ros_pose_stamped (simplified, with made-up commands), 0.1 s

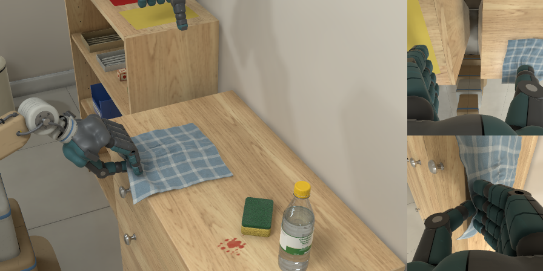R 416 -362 40, 71 1 -70, 70 -1 71, 0, tips 0 -11 181, 43 7 184, 14 7 184, -14 7 184, -43 7 184. L 656 -69 288, 0 0 -100, 0 -100 0, 156, tips 0 97 180, 43 -93 183, 14 -93 183, -14 -93 183, -43 -93 183. Camera 91 -1513 940, 35 74 -57, 91 -42 0
right_pose: {position: {x: 0.4165, y: -0.3616, z: 0.0397}, orientation: {x: 0.654, y: 0.650, z: 0.278, w: 0.270}}
right_gripper: {position: 0.0000}
right_thumb: {thumb_x: 0.0000, thumb_y: -0.0114, thumb_z: 0.1809}
right_index: {index_x: 0.0427, index_y: 0.0074, index_z: 0.1837}
right_middle: {middle_x: 0.0142, middle_y: 0.0074, middle_z: 0.1837}
right_ring: {ring_x: -0.0142, ring_y: 0.0074, ring_z: 0.1837}
right_little: {little_x: -0.0427, little_y: 0.0073, little_z: 0.1837}
left_pose: {position: {x: 0.6562, y: -0.0687, z: 0.2883}, orientation: {x: 1.000, y: 0.002, z: 0.002, w: 0.001}}
left_gripper: {position: 0.1564}
left_thumb: {thumb_x: 0.0000, thumb_y: 0.0966, thumb_z: 0.1802}
left_index: {index_x: 0.0427, index_y: -0.0934, index_z: 0.1834}
left_middle: {middle_x: 0.0142, middle_y: -0.0934, middle_z: 0.1834}
left_ring: {ring_x: -0.0142, ring_y: -0.0934, ring_z: 0.1834}
left_little: {little_x: -0.0427, little_y: -0.0934, little_z: 0.1834}

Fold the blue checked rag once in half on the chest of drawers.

right_thumb: {thumb_x: 0.0000, thumb_y: 0.0153, thumb_z: 0.1663}
right_index: {index_x: 0.0427, index_y: -0.0035, index_z: 0.1790}
right_middle: {middle_x: 0.0142, middle_y: -0.0035, middle_z: 0.1790}
right_ring: {ring_x: -0.0142, ring_y: -0.0035, ring_z: 0.1790}
right_little: {little_x: -0.0427, little_y: -0.0036, little_z: 0.1790}
left_pose: {position: {x: 0.6564, y: -0.0688, z: 0.2883}, orientation: {x: 1.000, y: 0.002, z: 0.002, w: 0.001}}
